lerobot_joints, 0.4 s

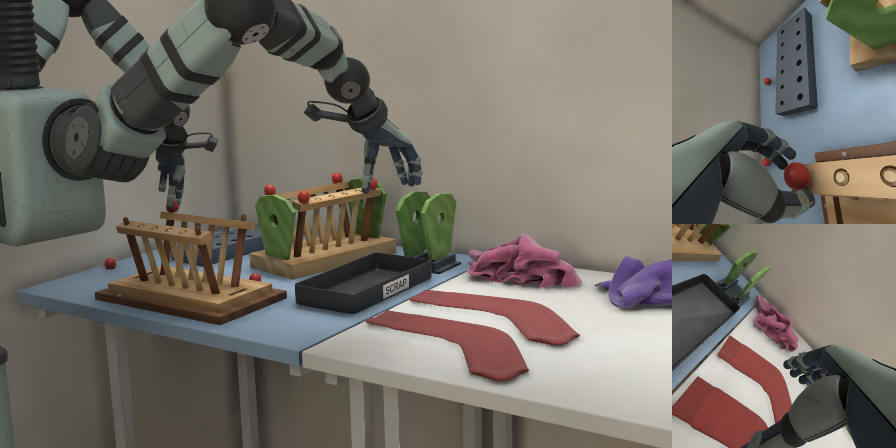R joints 164 50 12 111 39 -7 -42, 503 -358 252, -1 0 -100, 100 0 -1, 81, tips 13 -10 103, 18 89 104, 3 90 105, -11 90 102. L joints 146 -4 26 117 43 -24 50, 436 172 170, -26 -4 -97, -62 -76 20, 33, tips 12 -16 105, 20 -62 106, 5 -62 105, -8 -34 54. Torso joints 725. Base. Camera -658 -1449 531, 67 71 -21, 72 -70 -4
{"right_j1.pos": 163.8, "right_j2.pos": 49.5, "right_j3.pos": 12.2, "right_j4.pos": 111.1, "right_j5.pos": 38.5, "right_j6.pos": -6.8, "right_j7.pos": -41.8, "right_grip.pos": 100, "right_thumb_x.pos": 12.5, "right_thumb_y.pos": -10.4, "right_thumb_z.pos": 103.3, "right_index_x.pos": 17.7, "right_index_y.pos": 89.0, "right_index_z.pos": 104.3, "right_middle_x.pos": 3.3, "right_middle_y.pos": 89.6, "right_middle_z.pos": 105.3, "right_ring_x.pos": -10.5, "right_ring_y.pos": 89.9, "right_ring_z.pos": 102.2, "left_j1.pos": 145.6, "left_j2.pos": -4.1, "left_j3.pos": 26.5, "left_j4.pos": 116.6, "left_j5.pos": 43.3, "left_j6.pos": -24.3, "left_j7.pos": 50.1, "left_grip.pos": 41, "left_thumb_x.pos": 12.5, "left_thumb_y.pos": -16.0, "left_thumb_z.pos": 104.6, "left_index_x.pos": 20.3, "left_index_y.pos": -62.1, "left_index_z.pos": 105.5, "left_middle_x.pos": 5.3, "left_middle_y.pos": -61.7, "left_middle_z.pos": 105.0, "left_ring_x.pos": -8.1, "left_ring_y.pos": -34.5, "left_ring_z.pos": 53.7, "t1.pos": 724.9, "forward.pos": 0.0, "left.pos": 0.0, "turn_left.pos": 0.0}

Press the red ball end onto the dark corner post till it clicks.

{"right_j1.pos": 163.8, "right_j2.pos": 49.5, "right_j3.pos": 12.2, "right_j4.pos": 111.1, "right_j5.pos": 38.5, "right_j6.pos": -6.8, "right_j7.pos": -41.8, "right_grip.pos": 100, "right_thumb_x.pos": 12.5, "right_thumb_y.pos": -10.3, "right_thumb_z.pos": 103.3, "right_index_x.pos": 17.8, "right_index_y.pos": 89.0, "right_index_z.pos": 104.3, "right_middle_x.pos": 3.3, "right_middle_y.pos": 89.6, "right_middle_z.pos": 105.3, "right_ring_x.pos": -10.6, "right_ring_y.pos": 89.9, "right_ring_z.pos": 102.2, "left_j1.pos": 147.0, "left_j2.pos": -3.9, "left_j3.pos": 26.5, "left_j4.pos": 116.0, "left_j5.pos": 43.5, "left_j6.pos": -26.0, "left_j7.pos": 48.9, "left_grip.pos": 41, "left_thumb_x.pos": 12.4, "left_thumb_y.pos": -16.6, "left_thumb_z.pos": 104.6, "left_index_x.pos": 20.3, "left_index_y.pos": -62.2, "left_index_z.pos": 105.5, "left_middle_x.pos": 5.2, "left_middle_y.pos": -61.6, "left_middle_z.pos": 104.9, "left_ring_x.pos": -8.2, "left_ring_y.pos": -34.1, "left_ring_z.pos": 55.5, "t1.pos": 724.9, "forward.pos": 0.0, "left.pos": 0.0, "turn_left.pos": 0.0}
